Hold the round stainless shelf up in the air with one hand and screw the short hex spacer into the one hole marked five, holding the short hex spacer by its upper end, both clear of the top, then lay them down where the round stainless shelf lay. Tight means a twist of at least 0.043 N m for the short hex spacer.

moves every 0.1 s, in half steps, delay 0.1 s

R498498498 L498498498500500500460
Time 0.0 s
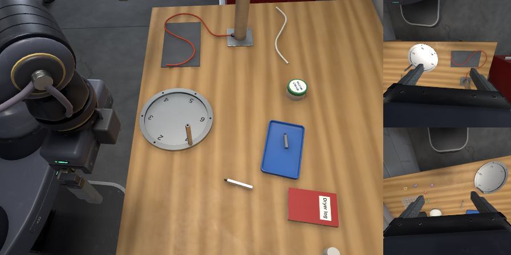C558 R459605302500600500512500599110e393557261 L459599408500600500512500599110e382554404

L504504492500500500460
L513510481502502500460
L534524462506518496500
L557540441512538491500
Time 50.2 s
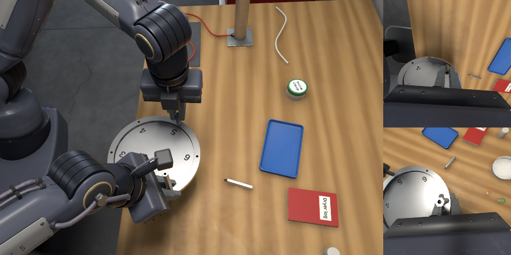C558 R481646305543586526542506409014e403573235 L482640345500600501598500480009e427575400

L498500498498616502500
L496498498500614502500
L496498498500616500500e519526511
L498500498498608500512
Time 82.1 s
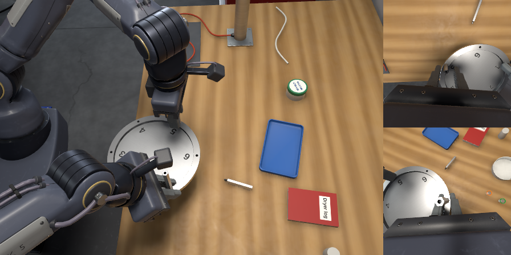C558 R481646306543586526542506409014e403573236 L481641344499600500483500402030e433584406

hold
L498484500
L498468504e500500498
L497446516
L498432536
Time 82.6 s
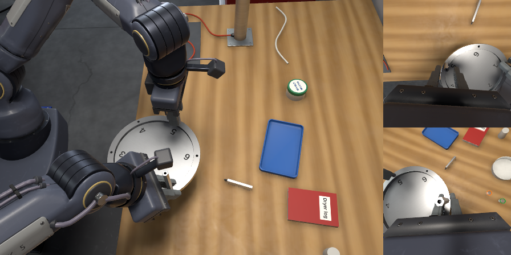C558 R481646306543586526542506409014e403573236 L482638345499600500483500402030e433584406

R498494506 L497438560
R499494514 L496458582
R501494526 L494476592
R504492538 L492486590
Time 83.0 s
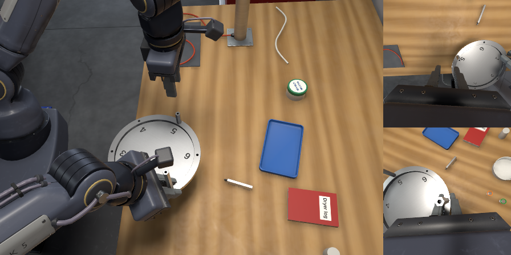C558 R481646307543586526542506409014e404573236 L481626357499600500483500402030e426579411

R506494550 L494492580e470498537
R507494558e540512532 L497494560
R509498562e542516538 L498496540
R509504562e540516540 L497496522
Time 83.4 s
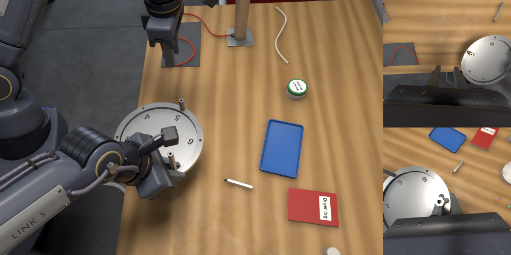C558 R483646317543587526542506409014e410574243 L481624374499600500483500402030e418577419

R509512558e540518542 L496498510
R507518556504500500500e538520542
R506526552e538524542
R504530550504498500500e536524540
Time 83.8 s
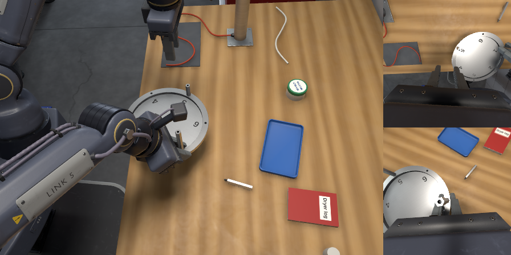C558 R486650330543587525542505409014e418577252 L480624377499600500483500402030e416577420

R504532544504498500500e534524540
R504536542504500500500e532526541
R504536538504500500500e530528539
R501536532504500500500e526526535
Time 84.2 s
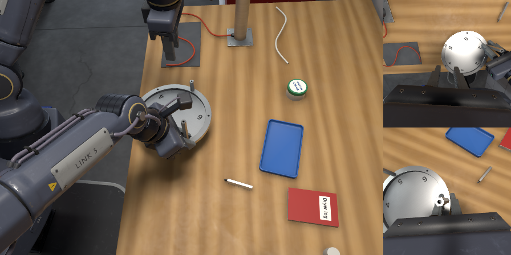C558 R488659340544587523542503409014e425581262 L480624377499600500483500402030e416577420

R501534522504500500500e521524525
R499530514504498500500e517522517 L496496498
R496524504e512516509
R494516500504500500500e510514506
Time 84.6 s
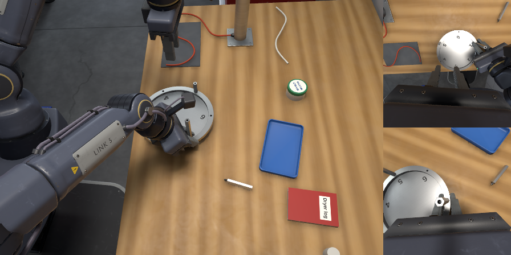C558 R489668346545587522542501409014e429586269 L480624378499600500483500402030e416577420

R494510498e508512502
R496508496e506508504
Re506506506
hold
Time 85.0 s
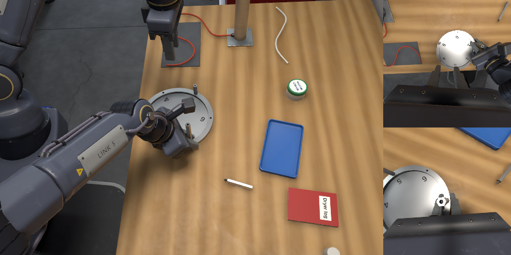C558 R489672346545586523542503409014e430587269 L480624377499600500483500402030e416577420

hold
hold
L498498498
L498498496
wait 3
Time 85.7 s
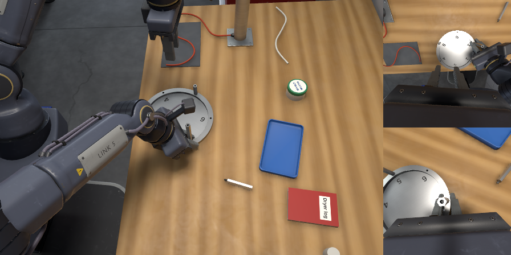C558 R489672346545586523542503409014e430587269 L480624377499600500483500402030e416577420

R498502498494500498522
hold
hold
hold
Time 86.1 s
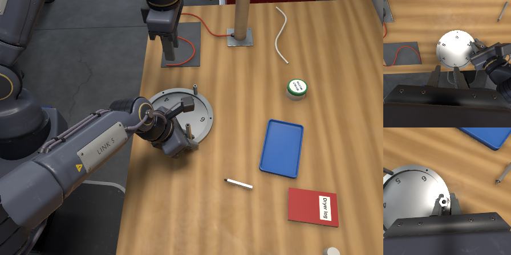C558 R489672346546586521542500409014e430587271 L480624377499600500483500402030e416577420

hold
hold
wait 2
R498492498 L498498498
R496482498
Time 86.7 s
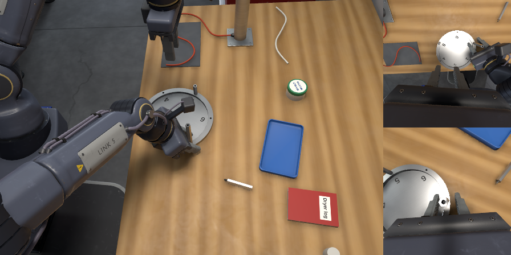C558 R489672346545587521542500409036e430587271 L480624377499600500483500402030e416577420

R492466496e493492486
R488446495
R484428491
R482414491
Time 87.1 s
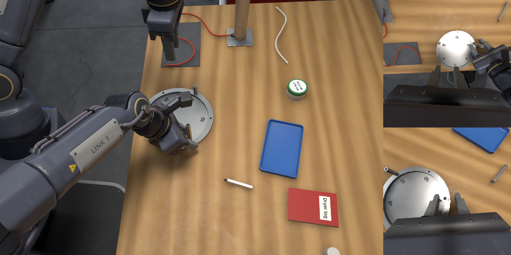C558 R488665345546587521542500409036e428584268 L480624377499600500483500402030e416577420

R482408491
R482410491
R484422493
R488446495
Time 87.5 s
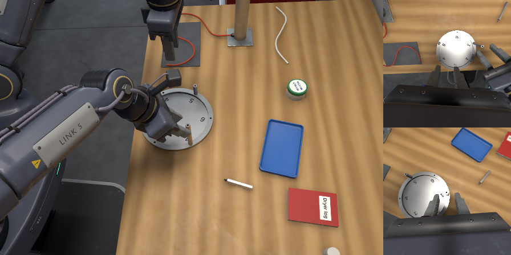C558 R484646344546587521542500409036e421576264 L480624377499600500483500402030e416577420

R492470496
hold
hold
hold
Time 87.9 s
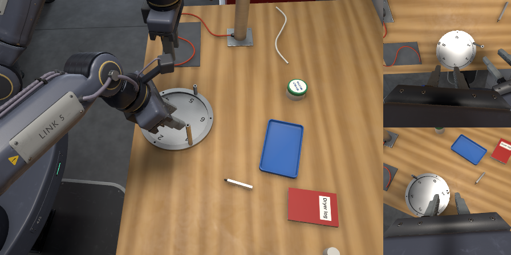C558 R482638343545587521542500409036e418574263 L480624377499600500483500402030e416577420

hold
hold
hold
hold
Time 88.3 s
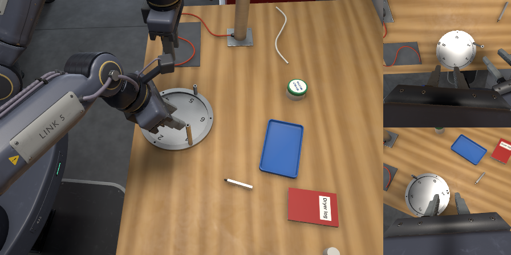C558 R482638343545587521542500409036e418574263 L480624377499600500483500402030e416577420

hold
hold
hold
hold
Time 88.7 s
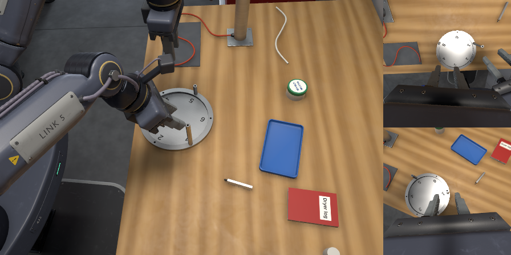C558 R482638343545587521542500409036e418574263 L480624377499600500483500402030e416577420

done
